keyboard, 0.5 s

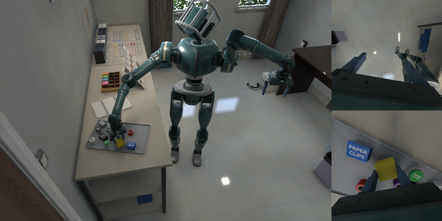R -322 1126 912, -1 100 1, -85 0 -52, 50. L 645 768 977, 0 100 0, -99 0 15, 110. Base. Camera 1984, 0 68 73, 100 0 0

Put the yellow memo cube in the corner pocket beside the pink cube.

R> a29 r64 w48 e1 x10
